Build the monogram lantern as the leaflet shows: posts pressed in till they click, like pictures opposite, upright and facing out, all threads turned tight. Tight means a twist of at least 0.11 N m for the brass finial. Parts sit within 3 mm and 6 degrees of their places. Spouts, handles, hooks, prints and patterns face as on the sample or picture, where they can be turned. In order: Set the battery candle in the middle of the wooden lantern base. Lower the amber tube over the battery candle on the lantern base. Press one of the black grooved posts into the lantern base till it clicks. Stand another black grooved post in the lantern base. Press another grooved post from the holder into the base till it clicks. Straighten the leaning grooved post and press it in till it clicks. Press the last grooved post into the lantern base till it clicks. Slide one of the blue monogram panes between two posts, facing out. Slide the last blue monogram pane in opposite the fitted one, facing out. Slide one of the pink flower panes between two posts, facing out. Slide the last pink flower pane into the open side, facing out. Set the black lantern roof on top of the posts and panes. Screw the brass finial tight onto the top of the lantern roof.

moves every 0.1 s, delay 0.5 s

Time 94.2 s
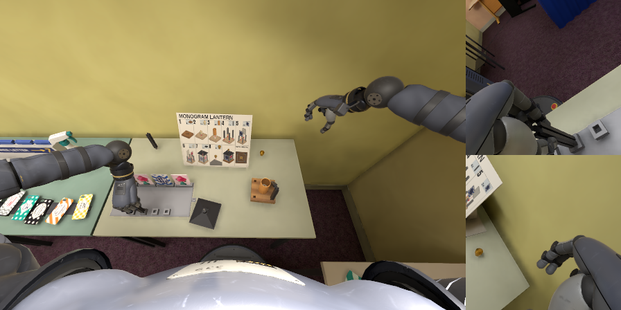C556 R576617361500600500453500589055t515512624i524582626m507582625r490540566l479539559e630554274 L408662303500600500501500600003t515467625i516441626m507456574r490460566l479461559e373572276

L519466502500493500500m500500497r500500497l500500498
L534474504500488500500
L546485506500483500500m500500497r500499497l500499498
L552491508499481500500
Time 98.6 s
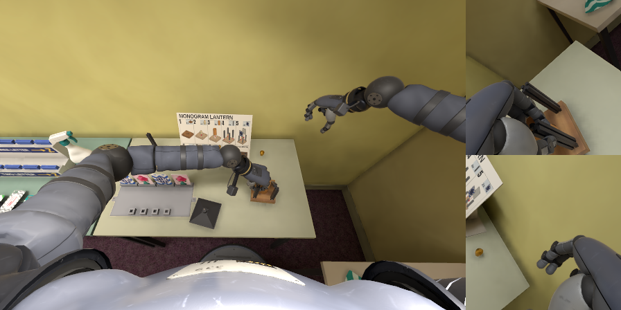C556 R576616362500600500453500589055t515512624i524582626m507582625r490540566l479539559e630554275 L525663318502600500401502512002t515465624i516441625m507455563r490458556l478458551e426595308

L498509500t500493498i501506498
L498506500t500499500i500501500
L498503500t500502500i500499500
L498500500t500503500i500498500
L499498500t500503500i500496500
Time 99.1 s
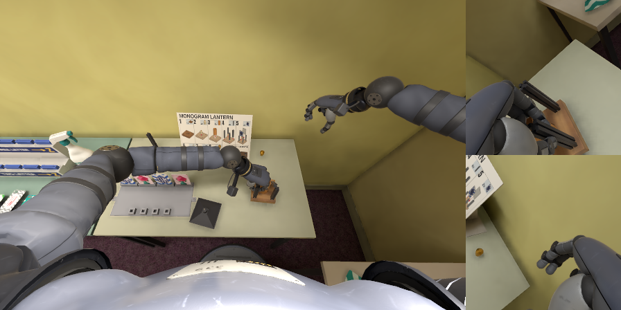C556 R576616362500600500453500589055t515512624i524582626m507582625r490540566l479539559e630554275 L525664318502600500401502512003t515466624i516442624m507454562r490458556l478458551e426595308

L499496500t500508500i499491500m500500502r500501502l500501501
L499491500t500511500i499487500m500503504r500503503l500501504e498493504
L500485500i500490501m499502508r500501506l500501503
L501474499i500494501m499502508r500501504l501501505
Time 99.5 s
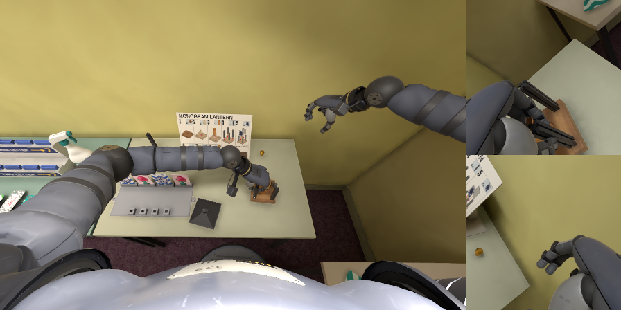C556 R576617361500600500453500589055t515512624i524582626m507582625r490540566l479539559e630554274 L524663318501600500401501512006t515469624i516440625m507454562r490458556l478458551e425595307

L502464499502500500500m500500506r500500503l500500503
L506467498507499498500m500499504r500500502l500500503
L512476496511499497500m500499502r500500502
L515486495514499497500r500500502
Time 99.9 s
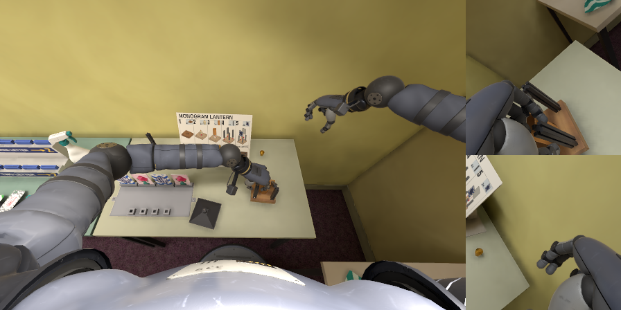C556 R576616361500600500453500589055t515512624i524582626m507582625r490540566l479539559e630554274 L524659318501600500401501512021t515479624i515428625m507457567r490460560l478460554e425593308

L517494495516499497500r500500502l501500501
L518500494517499496500r500500502
L518502494517499496500
L517506494517499497500l500501501
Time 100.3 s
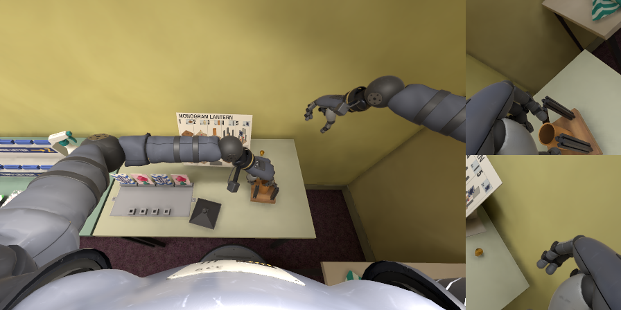C556 R576616361500600500453500589055t515512624i524582626m507582625r490540566l479539559e630554274 L527646317504600509401503511024t515480624i515426626m506456574r490460563l478460558e424588310

L516510495516499497500
L512512497511500498500
L506512499506500499500
L502508499
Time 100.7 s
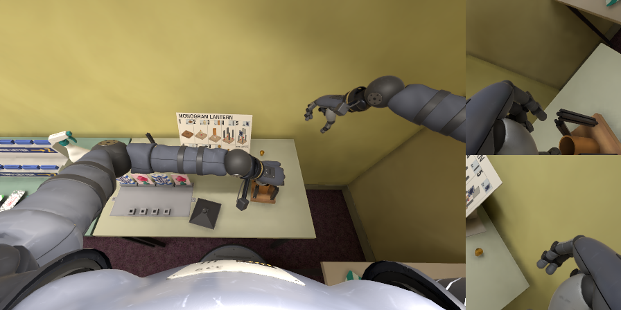C556 R576616361500600500453500589055t515512624i524582626m507582625r490540566l479539559e630554274 L534645316508595531401505510025t515480624i515426626m506456574r490460565l479460559e426592309

hold
hold
hold
L500504502501500500500
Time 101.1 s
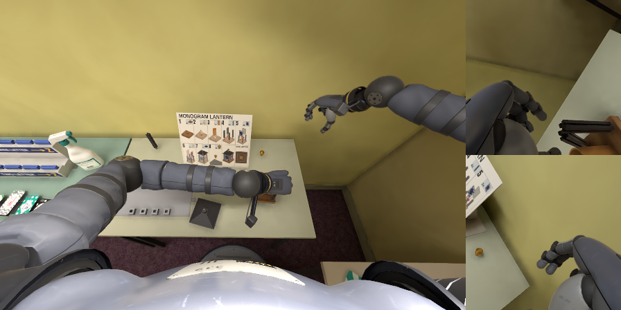C556 R576616361500600500453500589055t515512624i524582626m507582625r490540566l479539559e630554274 L540649315511587548401506510025t515480624i515426626m506456574r490460566l478461560e432602303

L501508504
L502512506501501500500
L502514507e503500500
L502515507501500500500e504501499
L502514507502500500500
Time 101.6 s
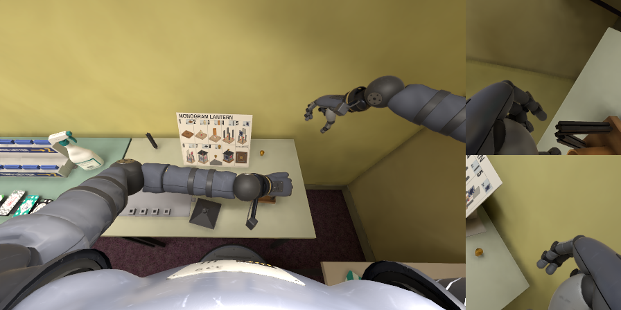C556 R576616361500600500453500589055t515512624i524582626m507582625r490540566l479539559e630554274 L541650315511586549401507510025t515480624i515426626m506456574r490460566l478461560e432604302

L502512506
L501509504501500500500
L500505502
hold
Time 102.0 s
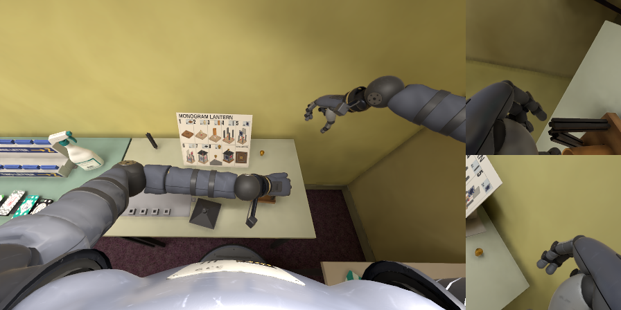C556 R576617361500600500453500589055t515512624i524582626m507582625r490540566l479539559e630554274 L541656317511586551401506511025t515481624i515426626m506456574r490460566l478461560e434605301

hold
Lt500497501i500505500
Lt500496501
Lt500496500i500506500
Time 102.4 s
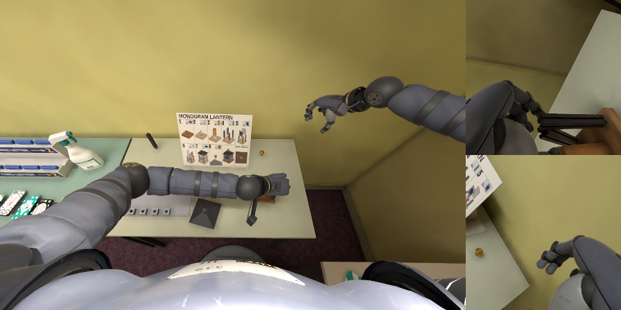C556 R576617361500600500454500589055t515512624i524582626m507582625r490540566l479539559e630554274 L542661320511585552401506511025t515481624i515426626m506456574r490460566l478461560e435606300

Lt500495500i500506500
Lt500495500i500506500
Lt500496500i500506500
Lt500495500i500506500
Lt500495500i501506500
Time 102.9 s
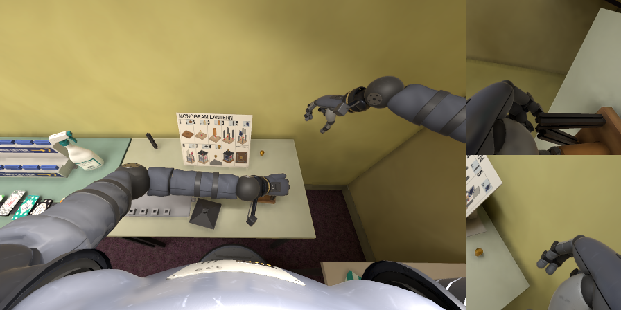C556 R576617361500600500453500589055t515512624i524582626m507582625r490540566l479539559e630554274 L542661320511584552401506511020t515478625i515430626m506456574r490460566l478461560e435606300

Lt500495500i501506500
Lt500495500i501506500
Lt500498499i500504499
Lt500492498i501509497m500500499r500500499l501500499
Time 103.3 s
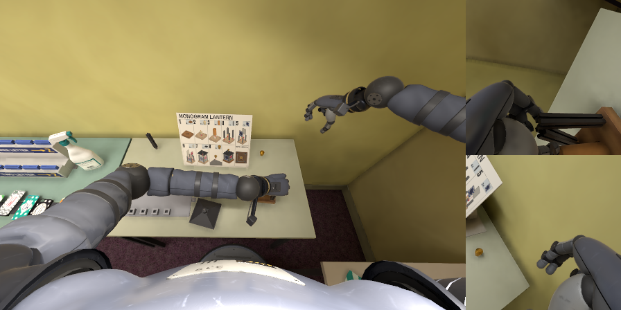C556 R576617361500600500453500589055t515512624i524582626m507582625r490540566l479539559e630554274 L542661320511584552401506511012t515473625i515436626m506456574r490460566l478461560e435606300

Lt501487495i502514494m500500497r500500497l501500497
Lt501485495i502514494
Lm500500497r500500497l501500497
Lm500500497r500500497l501500497
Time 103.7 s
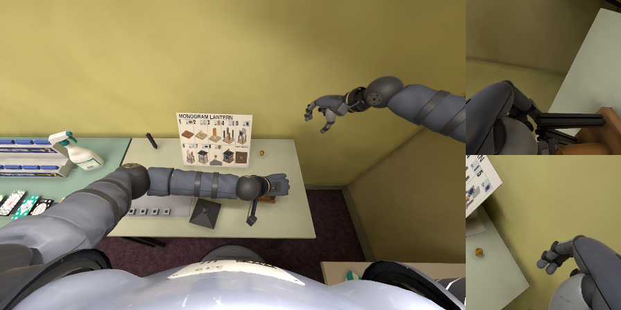C556 R576617361500600500453500589055t515512624i524582626m507582625r490540566l479539559e630554274 L542661320511584552401506511005t515468625i516441627m506456574r490460566l478461560e434606300

Lm500500497
Lm500500497r500500497l500500498
hold
Lm500500497r500499497l500499498
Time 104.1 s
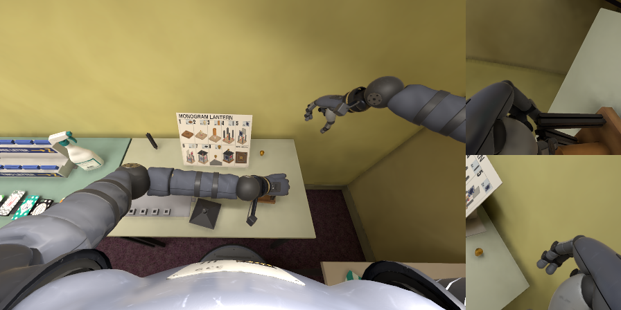C556 R576617361500600500453500589055t515512624i524582626m507582625r490540566l479539559e630554274 L542661320511584552401506511003t515468624i516443625m506456572r490460563l479461557e434606300

hold
Lm500500497l500499498
hold
Lm500499498r499499499l500499499
hold
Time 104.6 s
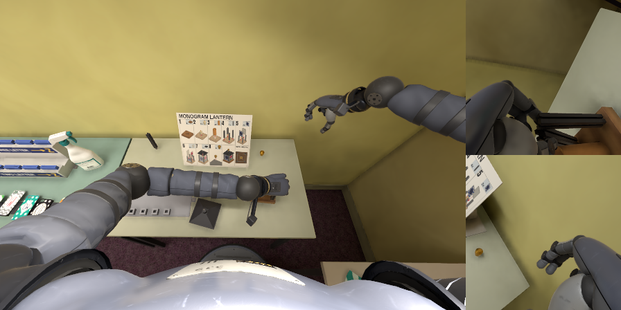C556 R576617361500600500453500589055t515512624i524582626m507582625r490540566l479539559e630554274 L542661320511584552401506511003t515467624i516443625m506456566r490460558l479460553e434606300

hold
L501496504495500501500r500498499l500499500
L502492509490501502500
L502488513486501503500
L503487515484500504500
L505488514485495503500
L506491511487489502500
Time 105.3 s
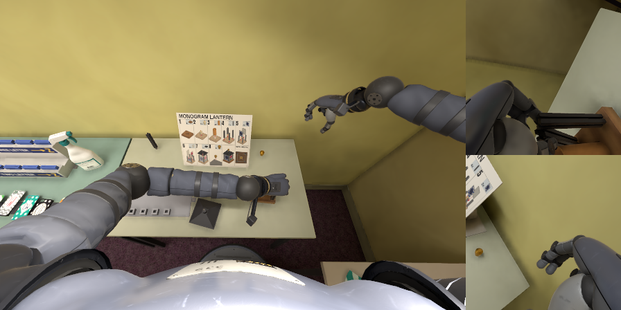C556 R576617361500600500453500589055t515512624i524582626m507582625r490540566l479539559e630554274 L542660321510586550401506511004t515467624i516443625m507455563r490458556l478459551e435605302

L505495510489486501500
L503497510490484500500
L502498510490484500500
L501498511490485499500
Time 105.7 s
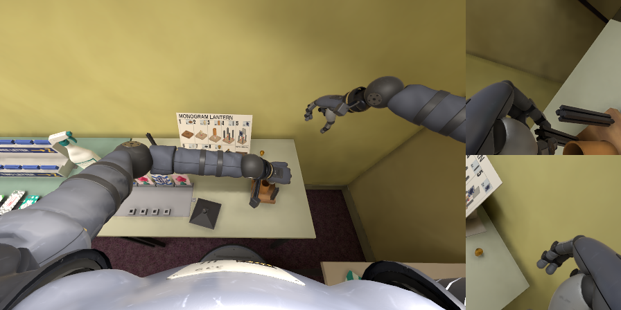C557 R576617361500600500453500589055t515512624i524582626m507582625r490540566l479539559e630554274 L543656325506594533401503510004t515467624i516443625m507455563r490457556l478458551e438595309

L500499511490485498500
L499499510491484498500
L499499507495483499500
L500500503497483499500e502507496
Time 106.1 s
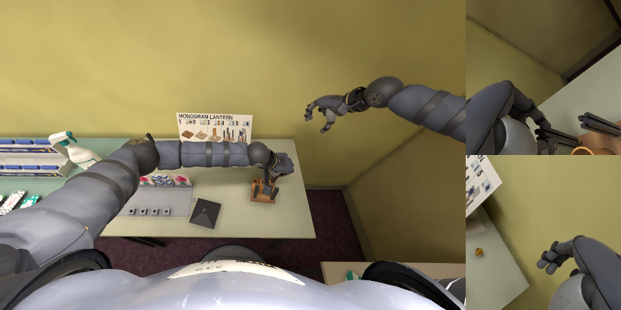C556 R576617361500600500453500589055t515512624i524582626m507582625r490540566l479539559e630554274 L545654329500599516401502487004t515467624i516443625m507455563r490457556l478458551e442593311

L500500501499482499500
L500499500500482500500
L500500499500482500500
L500500500501481500500
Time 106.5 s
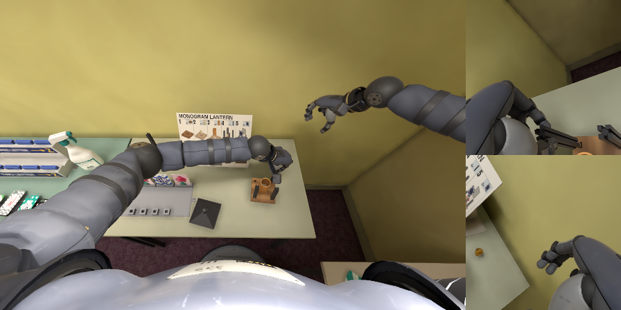C556 R576617361500600500453500589055t515512624i524582626m507582625r490540566l479539559e630554274 L545654334500600502408500461004t515467624i516443625m507455563r490457556l478458551e444596309

L500500500501481500500
L500499500500482500500
L500500499500482500500
L500501499500482500500e513505494
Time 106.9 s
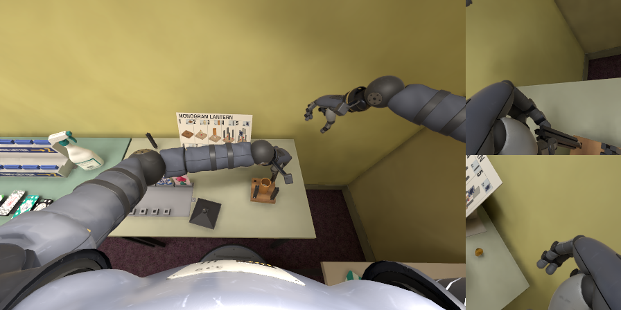C556 R576616361500600500453500589055t515512624i524582626m507582625r490540566l479539559e630554274 L545653334500600500420500440004t515467624i516443625m507455563r490457556l478458551e445599307

L500500500500482500500
L500500500500482501500e514499498
L500500500500481501500e515492505
L500499500500482500500e514488508
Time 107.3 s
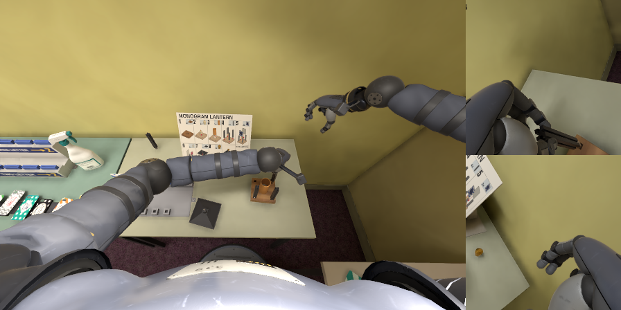C556 R576616361500600500453500589055t515512624i524582626m507582625r490540566l479539559e630554274 L545654334501600500443501418004t515467624i516443625m507455563r490457556l478458551e450605302

L500500500500484500500
L500499500500487500500
L499500499500492500500
hold
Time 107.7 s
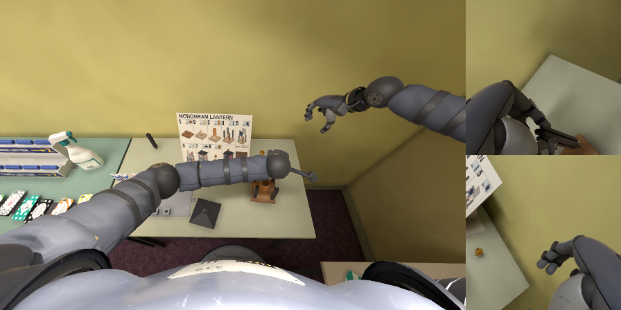C556 R576617361500600500453500589055t515512624i524582626m507582625r490540566l479539559e630554274 L545654334500600500469501405004t515467624i516443625m507455563r490457556l478458551e456605301

hold
hold
L501501501499500501500
L501503502499499502500
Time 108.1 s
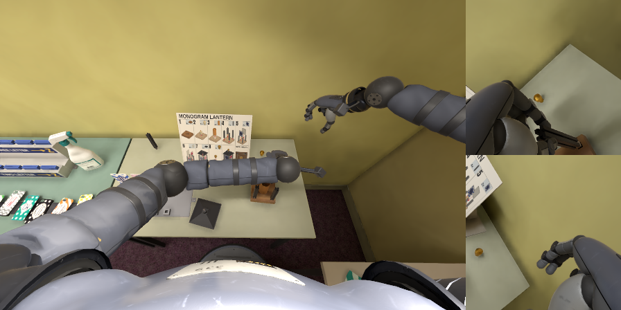C556 R576617361500600500453500589055t515512624i524582626m507582625r490540566l479539559e630554274 L545654334501600501488501401004t515467624i516443625m507455563r490457556l478458551e460604301

L501503502499499502500
L501503501
L500503501
L499503500
L499504500
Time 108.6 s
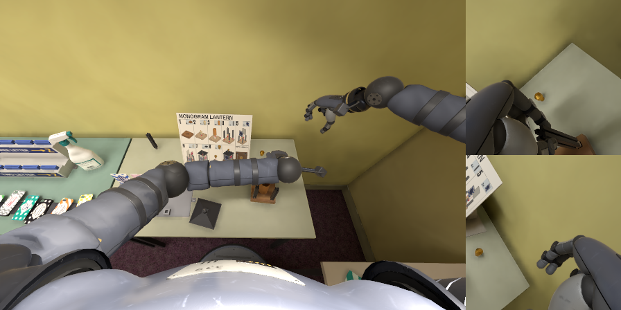C556 R576617361500600500453500589055t515512624i524582626m507582625r490540566l479539559e630554274 L545654334500600500488500401004t515467624i516443625m507455563r490457556l478458551e462604301

L500505500e501499502
L500505500
L500504500
L500503499
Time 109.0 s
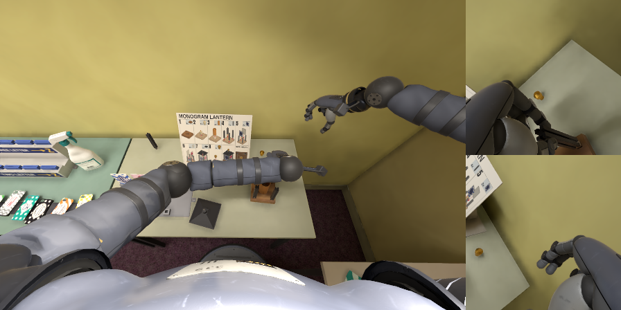C556 R576617361500600500453500589055t515512624i524582626m507582625r490540566l479539559e630554274 L545656335498600499489499401004t515467624i516443625m507455563r490457556l478458551e462604300

hold
L500500500
hold
hold
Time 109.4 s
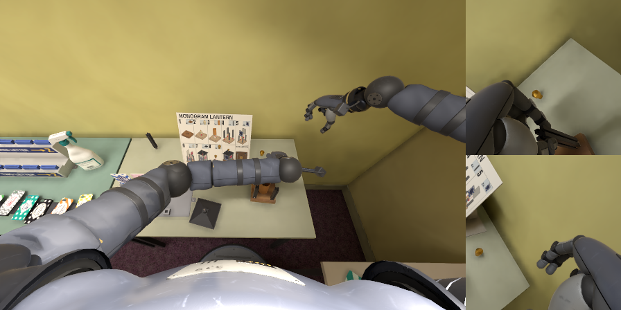C556 R576617361500600500453500589055t515512624i524582626m507582625r490540566l479539559e630554274 L545657335498600499489499401004t515467624i516443625m507455563r490457556l478458551e463603301

L500504500
L499508500
L499510499
L499514499
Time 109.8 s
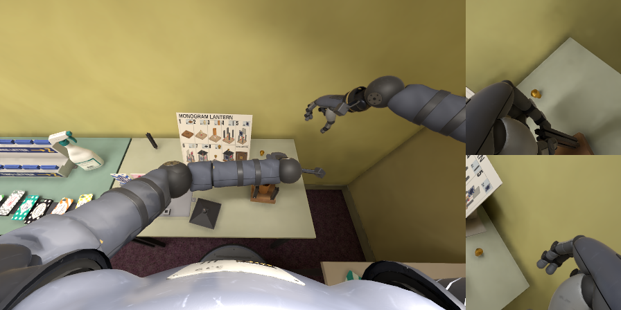C556 R576616361500600500453500589055t515512624i524582626m507582625r490540566l479539559e630554274 L545658335498600499489499401004t515467624i516443625m507455563r490457556l478458551e463604300

L498517500499500501500
L497519500
L499513500
L497513499
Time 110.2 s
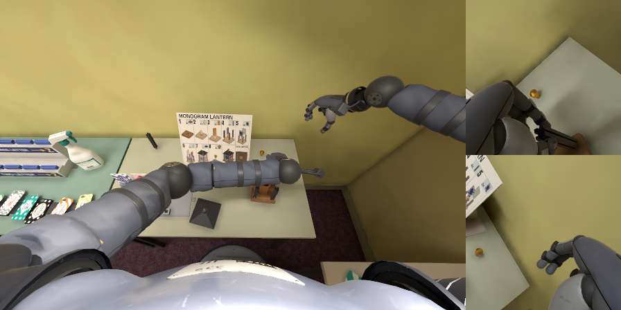C556 R576616362500600500453500589055t515512624i524582626m507582625r490540566l479539559e630554275 L546660335499600500489500401003t515467624i516443625m507455563r490457556l478458551e463604300

L496513499
hold
hold
hold
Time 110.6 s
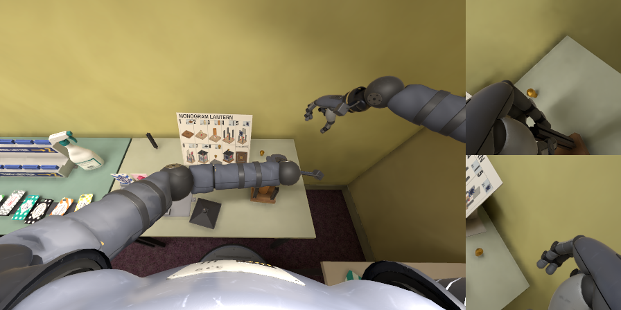C556 R576616362500600500453500589055t515512624i524582626m507582625r490540566l479539559e630554275 L546662335499600500488499401003t515467624i516443625m507455563r490457556l478458551e464605299

L496513500
L496514500
hold
hold
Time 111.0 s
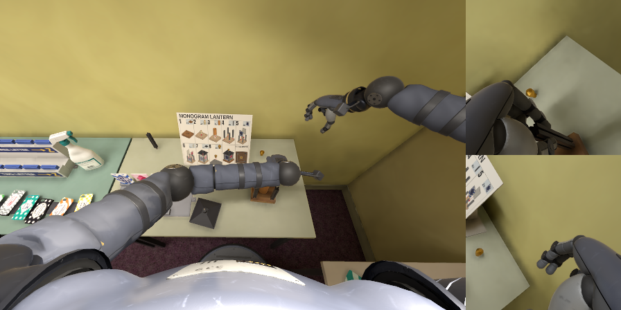C556 R576616362500600500453500589055t515512624i524582626m507582625r490540566l479539559e630554275 L547663335499600500488500401003t515467624i516444625m507455563r490457556l478458551e464605299

hold
L497509500t501493498i501507498
L497506500t500499500i500500501
L497504500t500501500i500498500
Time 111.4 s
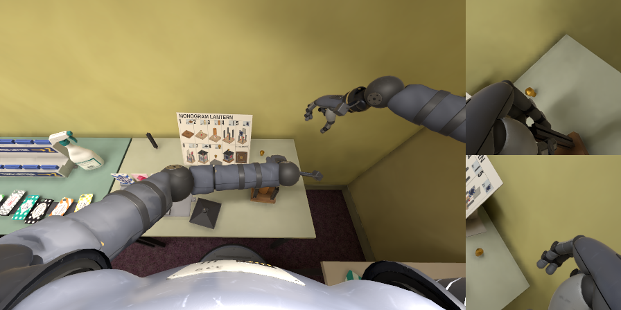C556 R576616362500600500453500589055t515512624i524582626m507582625r490540566l479539559e630554275 L546663335499600500488499401004t514468624i516444625m507455563r490457556l478458551e464605299

L498501500t500503500i500498499
L498498500t500504500i499497499
L498496500t500508500i499490500m500500502r500501502l500501501
L499490500t500514500i499482500m500503505r500503503l501502505
L499482500t501510500i500485500m500501507r500502506l500501503
L497470502i500491500m500500506r500501504l501502503e494487512
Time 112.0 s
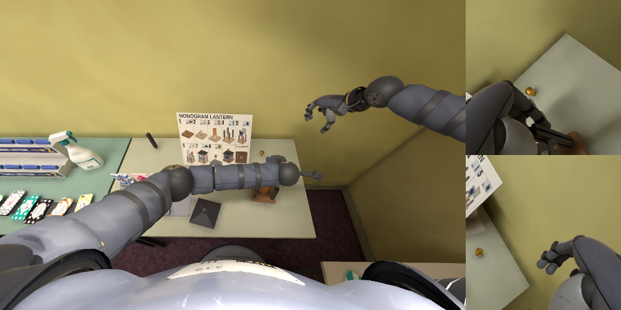C556 R576616361500600500453500589055t515512624i524582626m507582625r490540566l479539559e630554274 L546663334498600499489499401007t514470624i516442625m507455563r490457556l478458551e463605299

L491460504m500500506l501502503e489476522
L476462509i500499501r500500502e475478523
L461472513r500500502l500500502e461486517
L453478516r500500502l500500502e454491511
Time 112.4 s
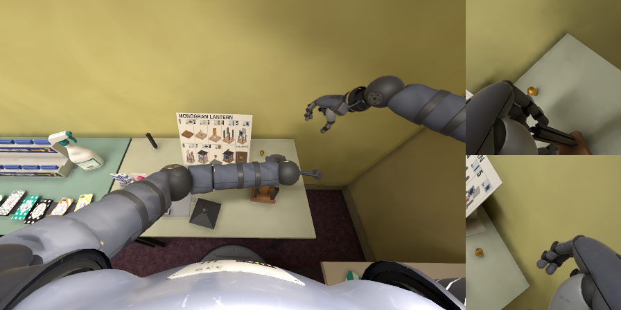C556 R576616361500600500453500589055t515512624i524582626m507582625r490540566l479539559e630554274 L545661334498600499489499401020t514478624i515432625m507456565r490459558l478459553e463605299

L450481517r500500502e453491507
L451483517r500500502e453492502
L452482517500500500500l500499501e455494497
L452482517r500500501e456492496
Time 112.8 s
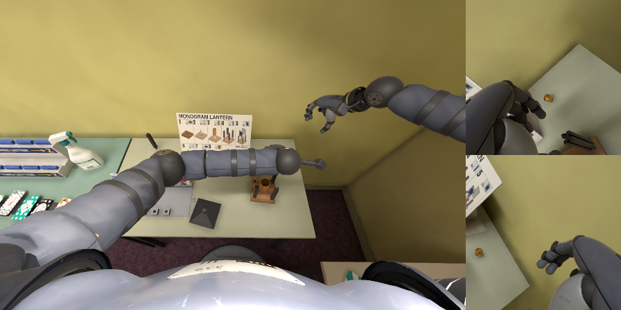C556 R576617361500600500453500589055t515512624i524582626m507582625r490540566l479539559e630554274 L540646337498600499489499401029t515484624i515423625m507457573r490460562l479462557e456598307

L451483517e456488495
L451482518500500500500e457486493
L451482517e458484491
L451483517e460484489
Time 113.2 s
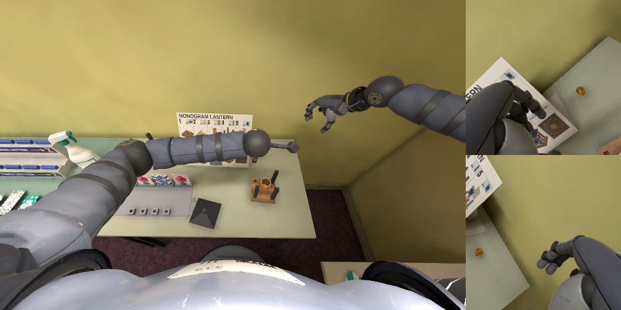C556 R576616361500600500453500589055t515512624i524582626m507582625r490540566l479539559e630554274 L516636345498600499489499401029t515484624i515423626m507457574r490460565l479462559e431593309

L452482517e462483487
L452483517e464483486
L451484517e466483484
L450485518e469485482
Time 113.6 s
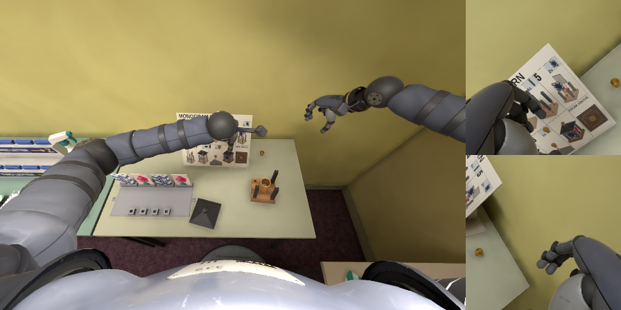C556 R576617361500600500453500589055t515512624i524582626m507582625r490540566l479539559e630554274 L495628353498600499489499401029t515484624i515423626m507457574r490460566l478461560e412587306

L450488518500500499500e472485481
L449493518e474486481
L449497518
L449500518
